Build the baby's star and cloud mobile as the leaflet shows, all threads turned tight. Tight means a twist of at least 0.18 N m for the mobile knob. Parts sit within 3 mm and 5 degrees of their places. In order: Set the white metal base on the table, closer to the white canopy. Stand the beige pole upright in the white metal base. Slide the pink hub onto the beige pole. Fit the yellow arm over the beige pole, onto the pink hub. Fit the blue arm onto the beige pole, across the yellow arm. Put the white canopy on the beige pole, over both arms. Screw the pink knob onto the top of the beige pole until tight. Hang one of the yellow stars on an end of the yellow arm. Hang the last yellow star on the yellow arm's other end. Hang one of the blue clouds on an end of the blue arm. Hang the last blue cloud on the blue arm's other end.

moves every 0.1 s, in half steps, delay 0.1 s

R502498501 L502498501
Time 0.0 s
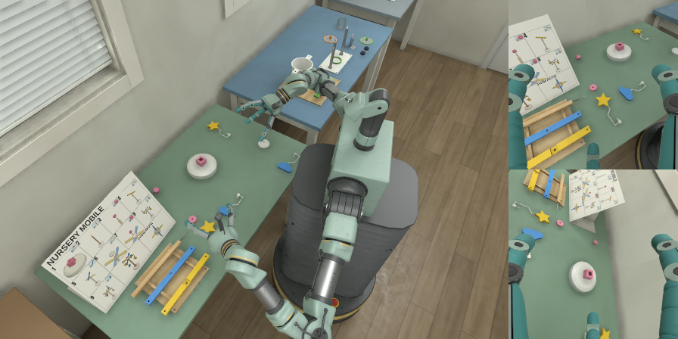C552 R492741502422545456442475578142t500418647i571541647m429541647e570749580 L462746390456549575567462564142t500582647i571459647m429459647e535756311

B500501496
B501503485
B502505470
B503507456
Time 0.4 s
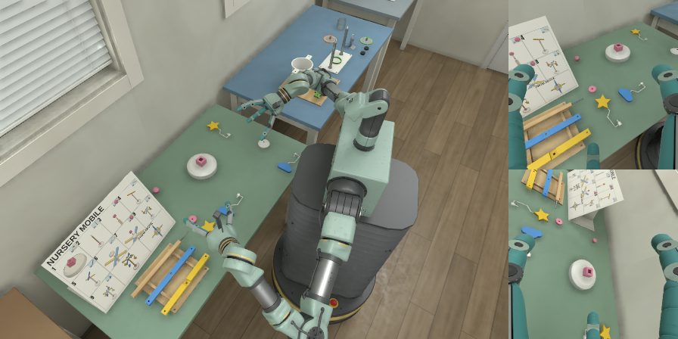C552 R495741506420545461447475581142t500418647i571541647m429541647e575749580 L458746396461549578570462560142t500582647i571459647m429459647e529756312

B503510445
B504512436
B504512429
B505513425
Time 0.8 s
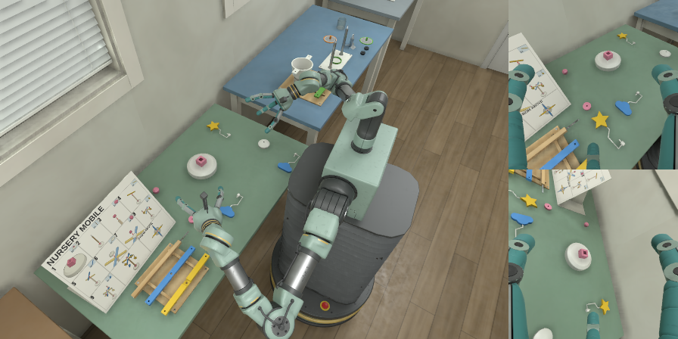C552 R504741518414545475461475589142t500418647i571541647m429541647e597749576 L450746415474549583579462547142t500582647i571459647m429459647e503756322

B505513425
B505512429
L503496499 B504511436
B503510445
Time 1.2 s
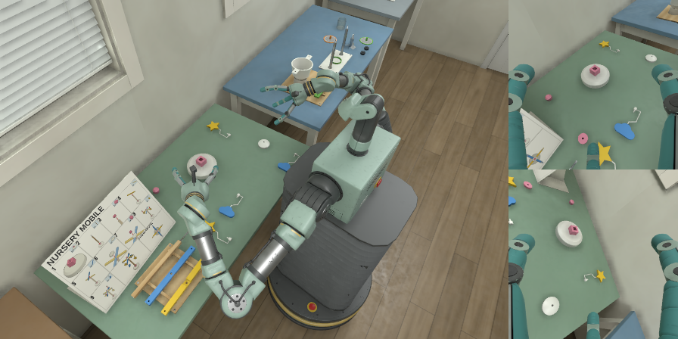C552 R518741530411545493481475595142t500418647i571541647m429541647e622749568 L444746441492549587587461530142t500582647i571459647m429459647e477756338

B502507456
B502505470
B501503486
hold
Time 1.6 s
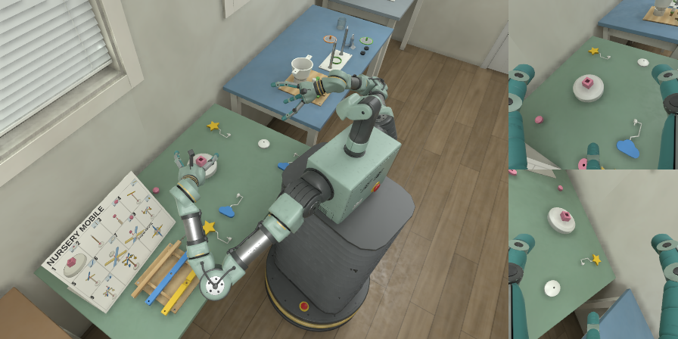C552 R526741534411545502490475596142t500418647i571541647m429541647e633749562 L443746453500549587590462521142t500582647i571459647m429459647e466756348

hold
hold
hold
hold
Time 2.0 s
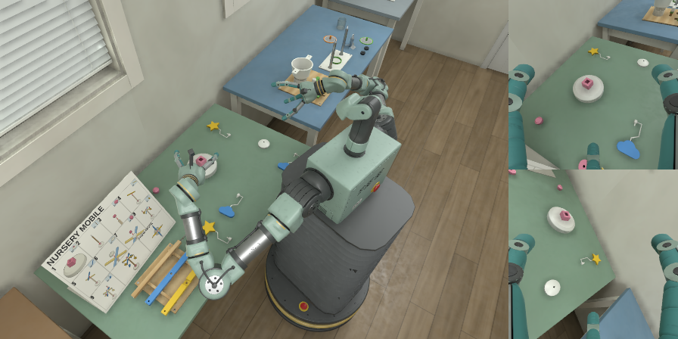C552 R526741534411545502490475596142t500418647i571541647m429541647e632749562 L443746453500549587590462521142t500582647i571459647m429459647e466756347

L496508500496500500500t500498500i498501500m502501500
L488524504489500500500t500490500i491505500m509505500
L475550514478500501500t500488500i490506500m510506500
L466574523472500500500t500489500i490506500m510506500
L465582530468500501500t500493500i491505500m509505500e463442525
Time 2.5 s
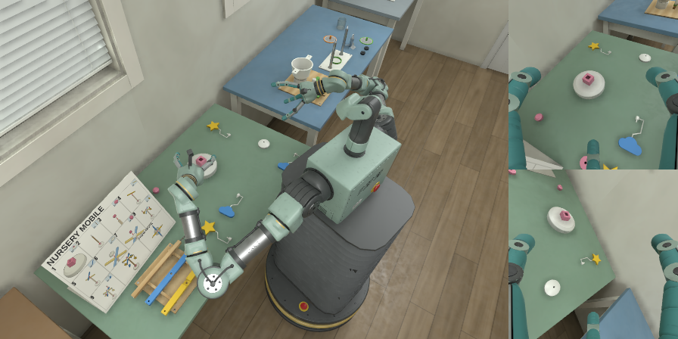C552 R526741534411545502490475596142t500418647i571541647m429541647e632749562 L440752454500556583590463524127t500571647i562464647m438464647e464749348

L470578529470500501500t500494500i490506500m510506500e462480544
L477570532471498502500t500495500i490506500m510506500e464518563
L479574544470498501500t500494500i490505500m510505500e461546588
L481582563461500501500t500493500i490506500m510506500e453554619
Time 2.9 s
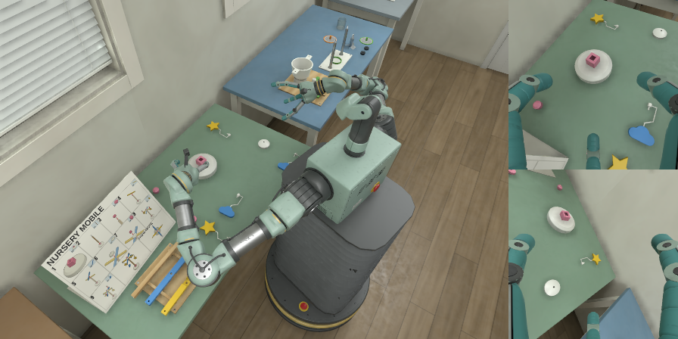C552 R526741534411545502490475596142t500418647i571541647m429541647e632749562 L434766460500570572590469531104t500563647i550471647m450471647e457749357

L484586582458500499500t500492500i490506500m510506500
L490580596453500500500t500492500i496502500m504502500
L498570604452500501500t500492500i496502500m504502500
L503560608452500503500t500491500i497502500m503502500
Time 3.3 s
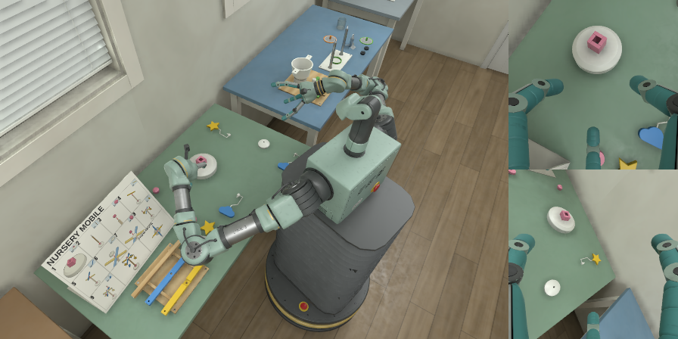C552 R526741534411545502490475596142t500418647i571541647m429541647e632749562 L431782473501586552590476538084t500554647i541476647m459476647e449755383

L510550610452500503500t500492500
L513542614452500501500t500498499i493504499m507504499
L517534613452500501500t500489498i482510496m518510496
L521530608454500502500t500498500i501500500m499500500e517442688
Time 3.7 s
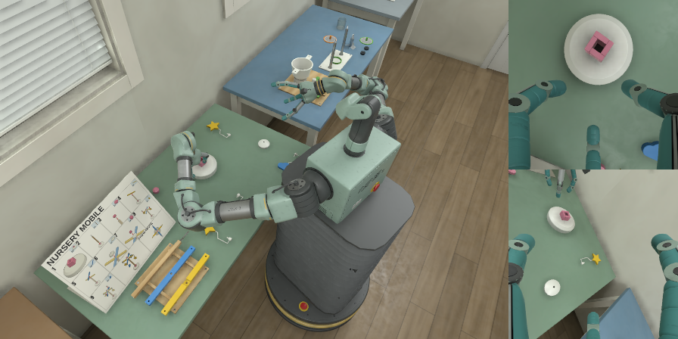C552 R526741534411545502490475596142t500418647i571541647m429541647e632749562 L432793494501598522590490543064t500545646i533481646m467481646e446750414

L521522591461500502500i505497501m495497501e528440666
L518516566470500501500e532452625
L511508538482500502500
hold
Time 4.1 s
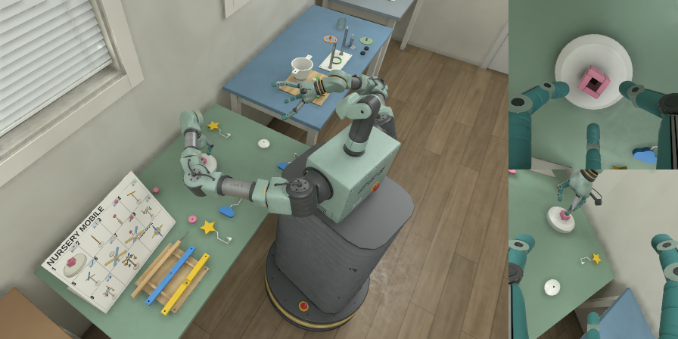C552 R526741535411545502490475596142t500418647i571541647m429541647e632749562 L435796507500600502590499544070t500544647i537479647m463479647e450742438

L501500503
hold
L501500498500500500500
hold
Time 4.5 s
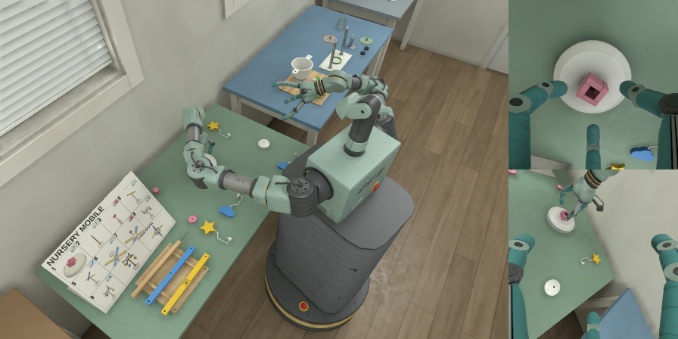C552 R526741534411545502490475596142t500418647i571541647m429541647e633749562 L436797508500600500590500544071t500544647i537478647m463478647e451741439

hold
L501502498500502500500t500499500i498501500m502501500
L498508499500506500500t500491499i489506498m511506498
L496518500500510500500t500496500i497502500m503502500
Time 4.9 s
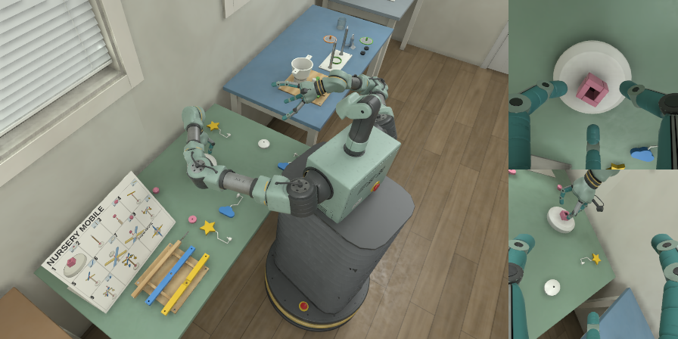C552 R526741534411545502490475596142t500418647i571541647m429541647e633749562 L436797508500600500590500543069t500543647i537479647m463479647e451742439

L495526502500512500500t500492499i490506498m510506498
L497534501t500501501i502499501m498499501
L498536499500506500500t500501500
L499530497i505497501
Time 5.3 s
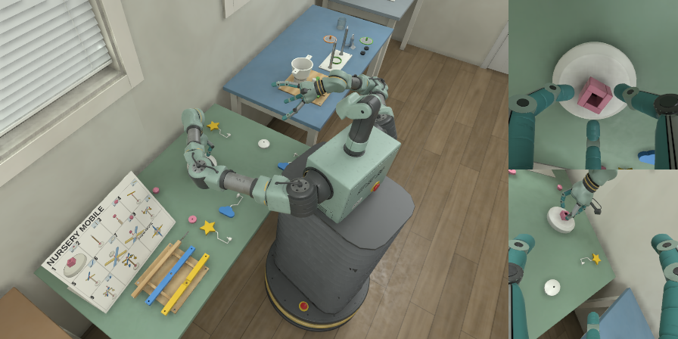C552 R526741534411545502490475596142t500418647i571541647m429541647e632749562 L435803509500600500593500538055t500537647i530483646m470483646e452744440

L501520498
L501510498
hold
hold
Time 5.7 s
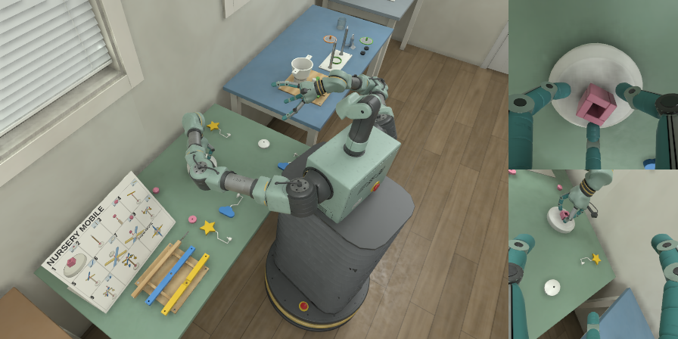C552 R526741534411545502490475596142t500418647i571541647m429541647e632749562 L435806509500600499593500537061t500539646i534480647m467481647e453746441

hold
hold
hold
L501496496
L502494494
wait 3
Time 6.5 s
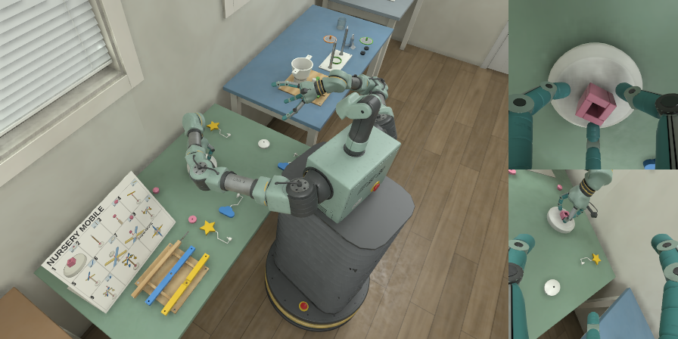C552 R526741534411545502490475596142t500418647i571541647m429541647e633749562 L435806508500600500593500537061t500539646i534480647m467481647e452746440

Lt500496500i496502500m504502500
Lt500488500i489506500m511506500
Lm511506500
Lt500488500i489506500m511507500
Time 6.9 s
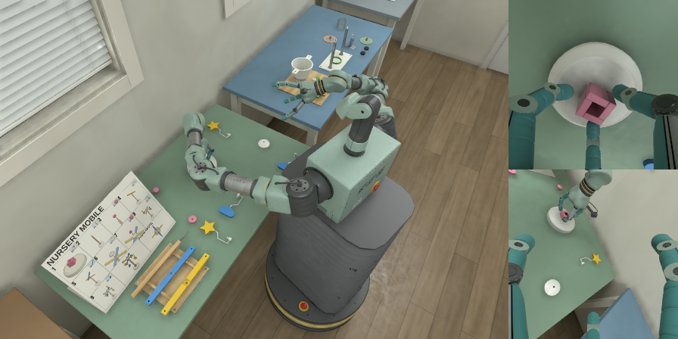C552 R526741534411545502490475596142t500418647i571541647m429541647e633749562 L435806508500600500593500537043t500529647i526485647m475485647e452746440

Lt500491500i489506499
Lt500490496i488507494m513508493
Lt500481490i479513486m526516483
Lt500476487i476514483m531520479
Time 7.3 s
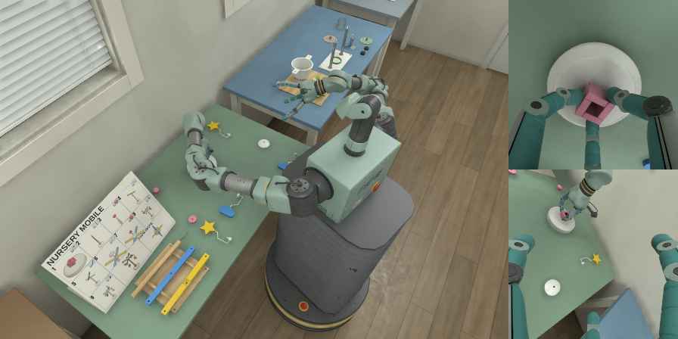C552 R526741535411545502490475596142t500418647i571541647m429541647e633749562 L435806508500600499593500537033t500526646i518490645m478486646e452746440

L501496498t500480490i481511488m526517484
Lt500478489i478512486m528519481
Lt500475487i475514483m531521478
Lt500474486i474514482m532522476
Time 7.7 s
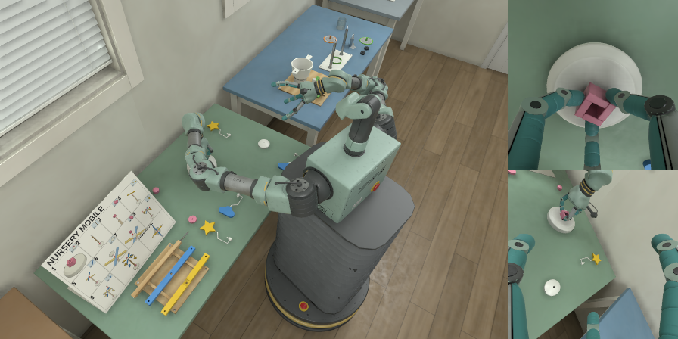C552 R526741534411545502490475596142t500418647i571541647m429541647e633749562 L435806509500600499593500537032t500526646i518490644m479485646e452746440

Lt500479490i480511488m526520483
hold
Lt500481491i481510489m524520484
Lt500482492i483508491m522519486
hold
L503492497
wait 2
Lt500479490i479510488m525521483
Lt500476488i476511485m528523479
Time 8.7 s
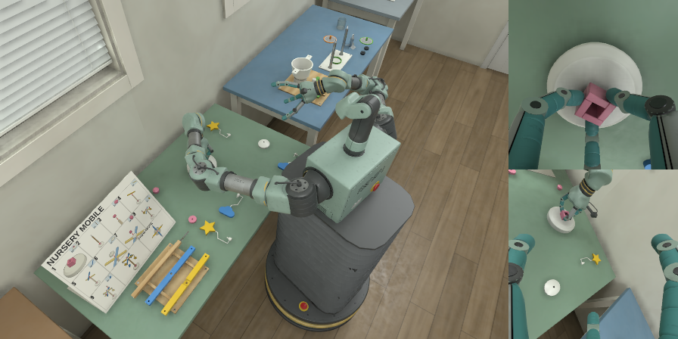C552 R526741534411545502490475596142t500418647i571541647m429541647e633749562 L435806509500600499593500537032t500526645i517490644m479486646e452746440

Lt500474486i473513482m531525476
L501490498i474513483
L501484498
L505476498
L513466494502500501500
L533460491
L559464484
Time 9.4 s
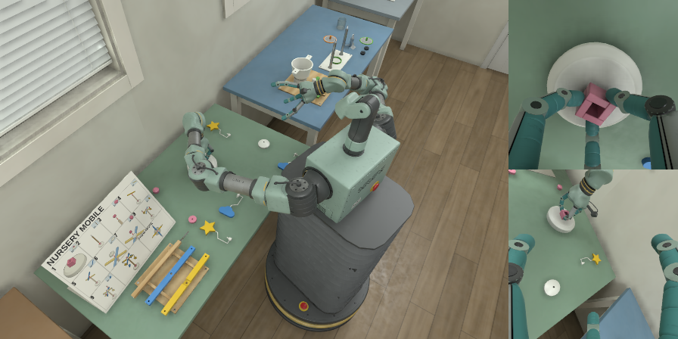C552 R526742535411545502490476596142t500418647i571541647m429541647e633749562 L436804508500600500593500537032t500526645i517490644m478486646e451745438

L582466475t500474486i475512484m530526476
L595474469e493518472
L601480469e497520480
L603486470e497514484
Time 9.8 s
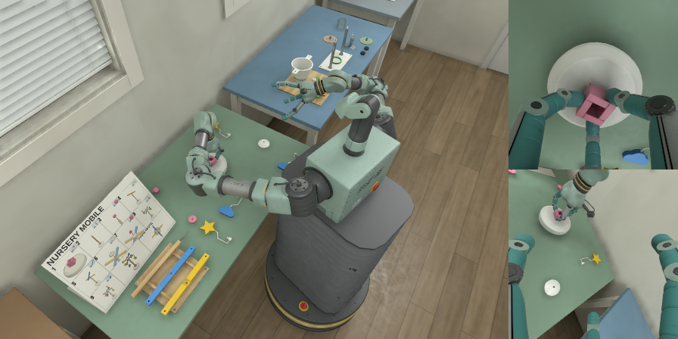C552 R526741534411545502490475596142t500418647i571541647m429541647e633749562 L451801504499600500593500537032t500526646i517490644m478486646e450747433

L603488470e497502490
L601488469e500502496
L591494472e503510499
L575502477e507518505
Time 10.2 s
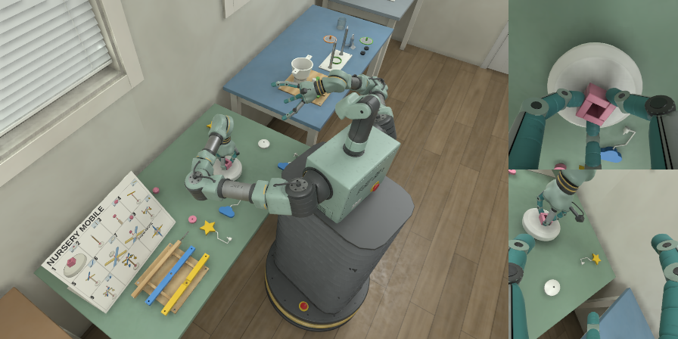C552 R526741534411545502490475596142t500418647i571541647m429541647e632749562 L469801499499600500593500537032t500526646i516490644m478487646e450749431

L549508484t500473486i476512485m531526475e506518502
L524510492e504512501
L510508497e502506501
L503504497e502504501
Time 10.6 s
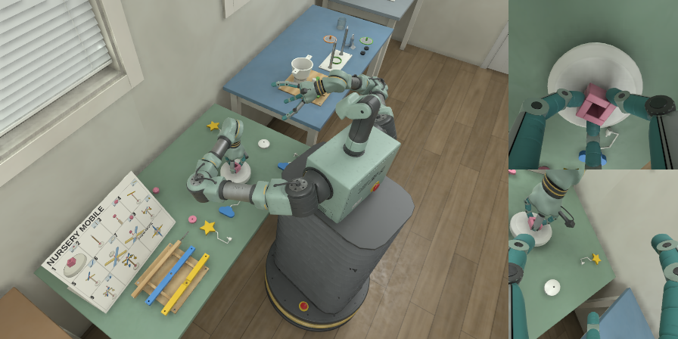C552 R526741535411545502490475596142t500418647i571541647m429541647e632749562 L475805497500600500593500537032t500526646i516490644m477487646e451752431

Le500500500
hold
Li477512486
hold
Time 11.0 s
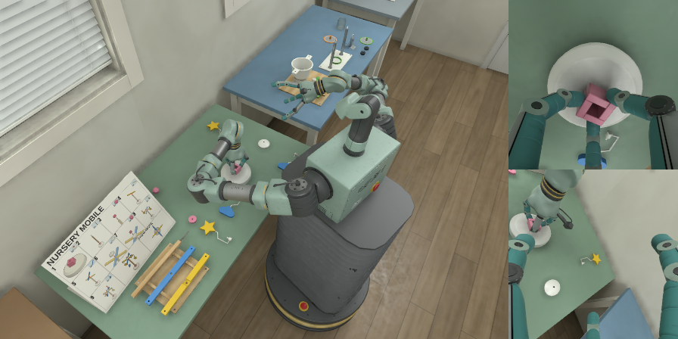C552 R526741534411545502490475596142t500418647i571541647m429541647e632749562 L475806497500600500593500537032t500526646i516490645m477487646e451753431

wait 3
L501490498
hold
hold
L503498499t500485494i488506494m518514490
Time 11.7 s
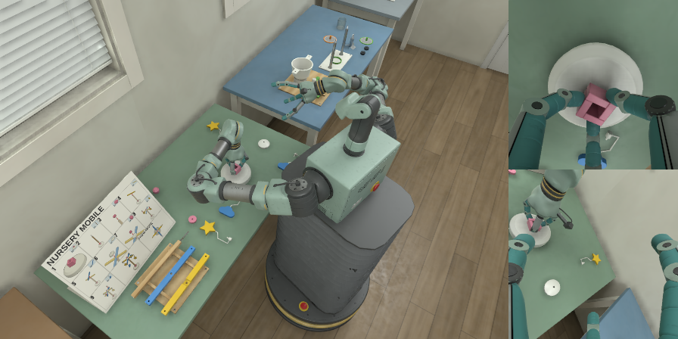C552 R526741534411545502490475596142t500418647i571541647m429541647e632749562 L475806497500600500593500537032t500526646i516490645m477487646e451753431

Lt500501500i499500500m501500500
Lt500501500i501499500m499499500
Lt500502500i502499500m498499500
Lt500503499i503499499m498499499
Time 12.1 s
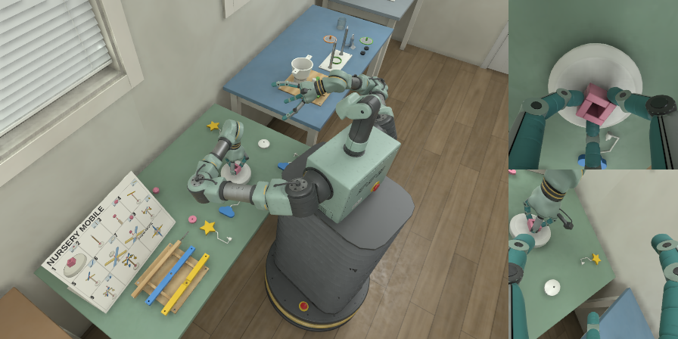C552 R526741534411545502490475596142t500418647i571541647m429541647e632749562 L475806497500600500593500537037t500528646i518488646m475485647e451753431

Lt500508500i510495500m494497499
Lt500513500i515492501m488494499
Lt500509501i514493501m491495500
hold
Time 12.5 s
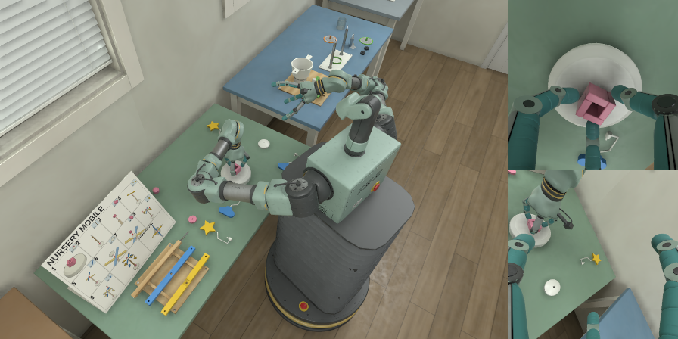C552 R526741534411545502490475596142t500418647i571541647m429541647e632749562 L475806497500600500593500537057t500538646i529483646m468481646e451753431

hold
L501494498t500501500m499500500
L501486498
L501472498
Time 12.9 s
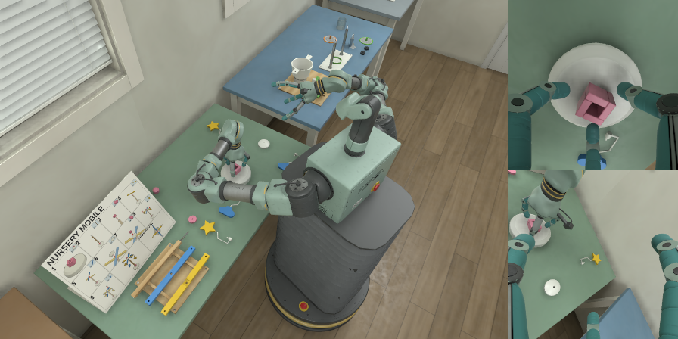C552 R526741534411545502490475596142t500418647i571541647m429541647e632749562 L475806497500600500593500537065t500541646i535480646m465479646e451752431

L501458498
L499454497
L501458498
L501472498
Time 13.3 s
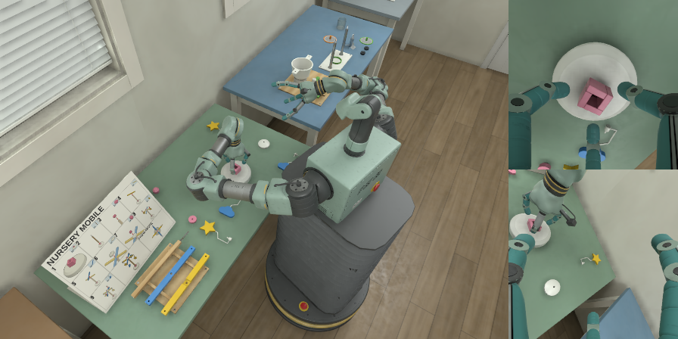C552 R526741534411545502490475596142t500418647i571541647m429541647e632749562 L475799497500600500593500537066t500541646i535480646m464479646e450748432

L501484496
hold
hold
hold
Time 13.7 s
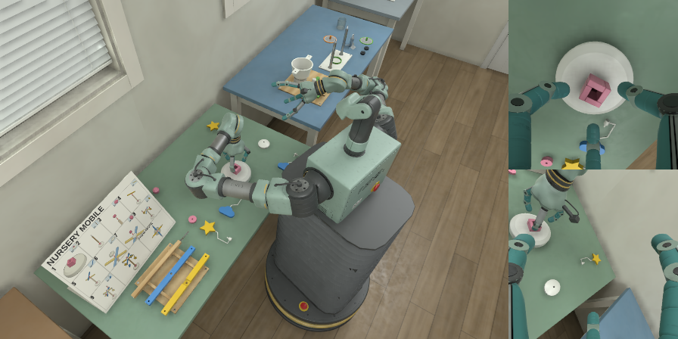C552 R526741534411545502490475596142t500418647i571541647m429541647e632749562 L475797497500600500593500537066t500541646i535480646m464479646e449747432

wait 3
L499500497
hold
hold
L501498498
hold
hold
R501494498 L501494498
R501484498e498490499 L501484498e501488503
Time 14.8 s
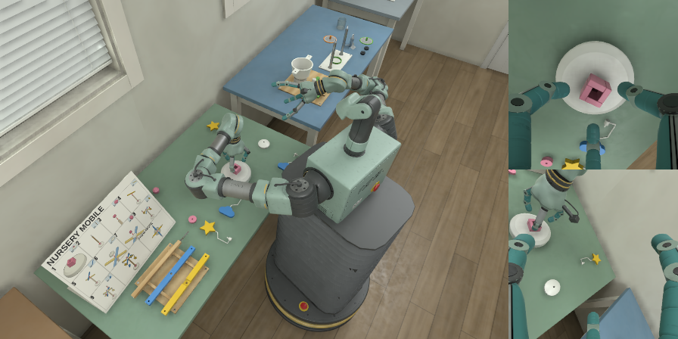C552 R526741534411545502490475596142t500418647i571541647m429541647e632749562 L475797497500600500593500537066t500541646i535480646m464479646e449747432

R501470498e498474499 L501468498e501472503
R501452496e497458501 L501452498e501456503
R501440496e495448502 L501440498e499446502
R501438496e495446502 L501438498e499446502
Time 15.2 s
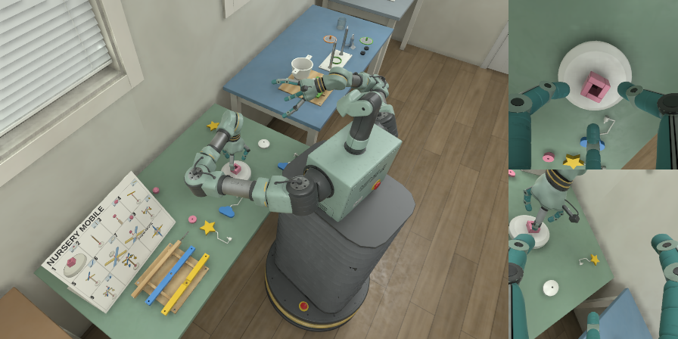C552 R526735534411545502490475596142t500418647i571541647m429541647e632742562 L475790497500600500593500537066t500541646i535480646m464479646e449740432

R499442497e495448502 L501442498e499448502
R499450497e497454501 L501450498e502454501
R499452497e498456499 L501452498e502454501
R501448496e498452499 L501448498e502450501
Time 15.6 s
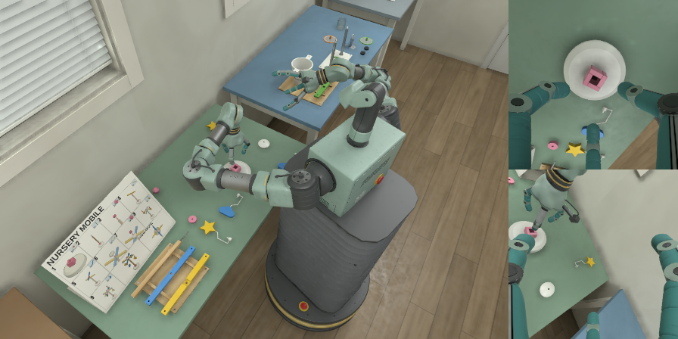C552 R526726534411545502490475596142t500418647i571541647m429541647e632733563 L475782497500600500593500537066t500541646i535480646m464479646e449731432

R501444496e498450499 L501444498e500448500
R501444496e498448499 L501444498e500448500
R501444498e500448500 L501446498e500448500
R501446498e500450500 L501448498e500448500
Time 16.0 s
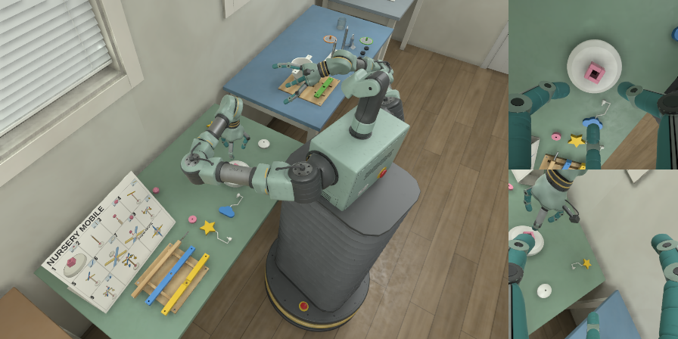C552 R526717534411545502490475596142t500418647i571541647m429541647e632724563 L475773497500600500593500537066t500541646i535480646m464479646e449722432

R501452498e501454498 L501452498e502452501
R501462496e503462497 L501460498e503460499
R501476496 L501476496e503478499
L501490496e502490501
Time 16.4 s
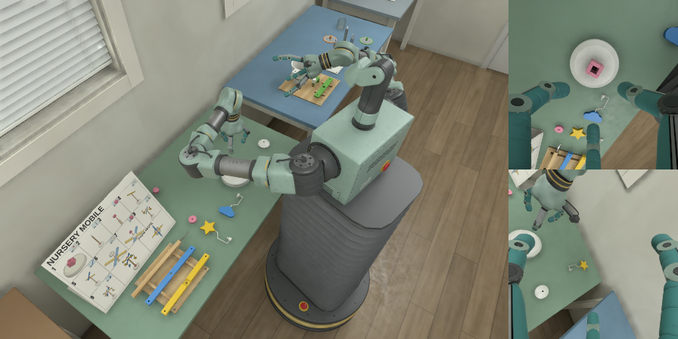C552 R526709535411545502490475596142t500418647i571541647m429541647e633716562 L475765497500600500593500537066t500541646i535480646m464479646e449714432

hold
hold
hold
hold
L494480493t500498500i499501500m502501500
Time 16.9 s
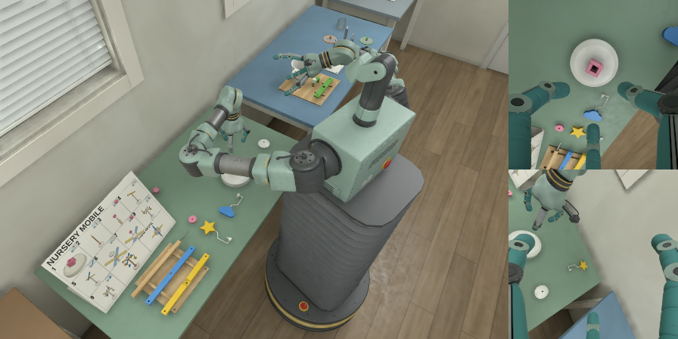C552 R526709535411545502490475596142t500418647i571541647m429541647e633716562 L475765497500600500593500537066t500541646i535480646m464479646e449714432

L483466489504500501500t500489500i492505500m509505500
L456452475509500505500t500496500i495502500m505503500
L433450458515500512500t500487496i483509495m517510495
L409462440522498521500t500496500i497502500m504502500
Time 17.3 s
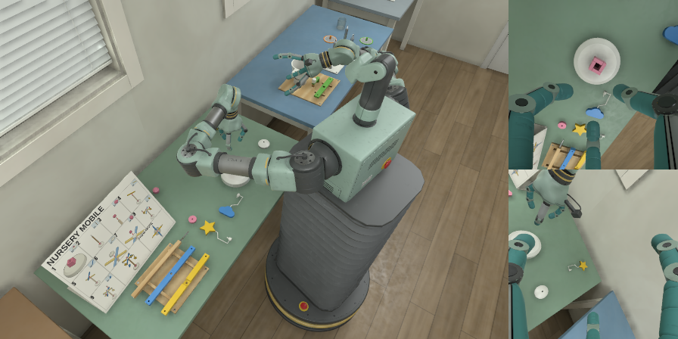C552 R526709535411545502490476596142t500418647i571541647m429541647e633716562 L470760495498600503593501537053t500535646i529483646m470483646e446710426

L399482428528498528500t500492498i492505498m509505497e477500374
L395504420527498531500t500484495i483510493m518510492e486512367
L395516414522498532500t500498500i498501500m503502500e495518364
L399524411516496532500t500507503i508495504m492495504
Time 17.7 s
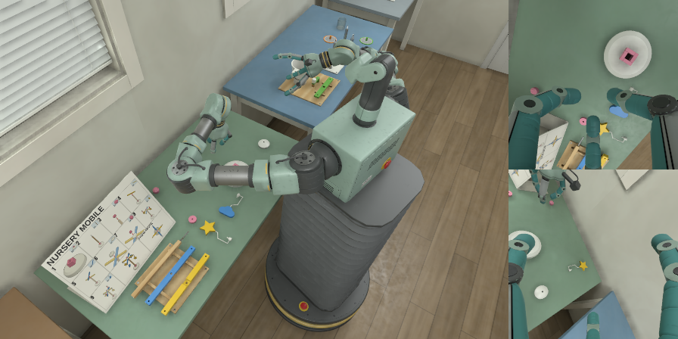C552 R526709534411545502490475596142t500418647i571541647m429541647e633716562 L450758482480596519591511539017t500519642i514492641m487492641e443710403

L404530409511496528500
L408534408504496523500
L412536405497496518500
L415538402493494512500
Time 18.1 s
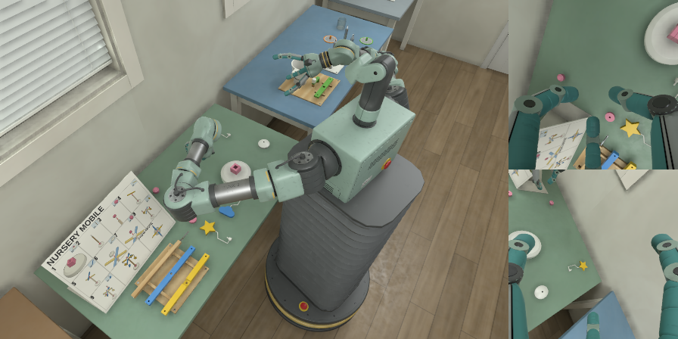C552 R526709534411545502490475596142t500418647i571541647m429541647e633716562 L435763468467592523588522542044t500530647i526485647m475485646e446711383

L419538397490494509500m499500500
L424540395489494507500
L430540391490496505500
L435542388490496505500
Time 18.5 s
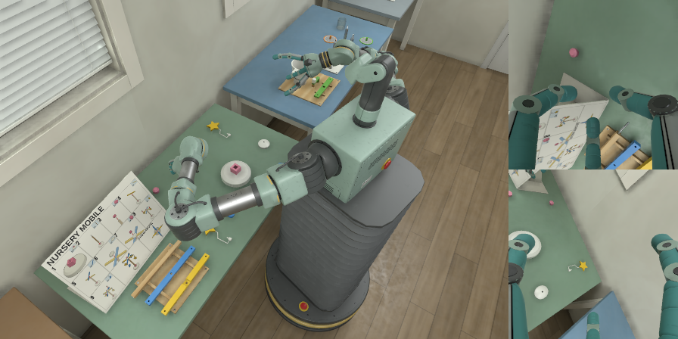C552 R526709534411545502490475596142t500418647i571541647m429541647e633716562 L420770450461591516586529543045t500531647i526485647m474485647e450709369

L440542386490494505500
L445542384489494502500
L450542381489494502500
L457542380490494498500
